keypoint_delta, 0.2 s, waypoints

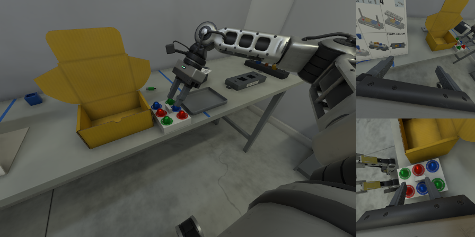R -13 251 381, -46 85 -26, -45 3 89, 47. L -411 117 -26, -1 58 82, 100 -2 2, 110. Base. Head -28 42. Camera 335, 0 67 74, 100 0 0

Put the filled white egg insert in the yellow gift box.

R489496503511506506508504504 L500500500 B500500500
